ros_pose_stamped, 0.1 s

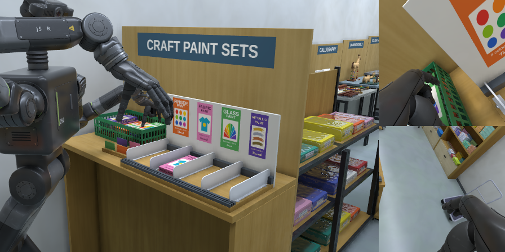R 381 -326 405, 0 0 -100, 100 0 0, 96, tips 15 -12 123, 21 106 124, 4 106 125, -13 107 122, -28 104 102. L 273 606 150, 1 6 -100, -64 -76 -6, 71, tips 15 11 123, 15 -105 124, 7 -44 74, -10 -40 66, -21 -39 59. Base. Camera 513 -1160 613, -3 96 -26, 100 3 2
right_pose: {position: {x: 0.3811, y: -0.3262, z: 0.4053}, orientation: {x: 0.707, y: 0.707, z: 0.001, w: 0.000}}
right_gripper: {position: 0.0960}
right_thumb: {thumb_x: 0.0150, thumb_y: -0.0120, thumb_z: 0.1231}
right_index: {index_x: 0.0211, index_y: 0.1056, index_z: 0.1242}
right_middle: {middle_x: 0.0040, middle_y: 0.1063, middle_z: 0.1253}
right_ring: {ring_x: -0.0125, ring_y: 0.1067, ring_z: 0.1216}
right_little: {little_x: -0.0281, little_y: 0.1044, little_z: 0.1022}
left_pose: {position: {x: 0.2729, y: 0.6063, z: 0.1503}, orientation: {x: -0.939, y: 0.342, z: 0.005, w: 0.032}}
left_gripper: {position: 0.0708}
left_thumb: {thumb_x: 0.0150, thumb_y: 0.0114, thumb_z: 0.1232}
left_index: {index_x: 0.0153, index_y: -0.1048, index_z: 0.1236}
left_middle: {middle_x: 0.0065, middle_y: -0.0440, middle_z: 0.0737}
left_ring: {ring_x: -0.0097, ring_y: -0.0404, ring_z: 0.0658}
left_little: {little_x: -0.0212, little_y: -0.0389, little_z: 0.0592}
base: {forward: 0.0000, left: 0.0000, turn_left: 0.000}

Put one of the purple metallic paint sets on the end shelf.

right_pose: {position: {x: 0.3813, y: -0.3262, z: 0.4050}, orientation: {x: 0.707, y: 0.707, z: 0.001, w: -0.001}}
left_pose: {position: {x: 0.2441, y: 0.6723, z: 0.1501}, orientation: {x: -0.977, y: 0.213, z: 0.016, w: 0.027}}
left_gripper: {position: 0.0713}
left_thumb: {thumb_x: 0.0150, thumb_y: 0.0115, thumb_z: 0.1232}
left_index: {index_x: 0.0158, index_y: -0.1054, index_z: 0.1237}
left_middle: {middle_x: 0.0066, middle_y: -0.0440, middle_z: 0.0738}
left_ring: {ring_x: -0.0097, ring_y: -0.0402, ring_z: 0.0651}
left_little: {little_x: -0.0206, little_y: -0.0382, little_z: 0.0586}
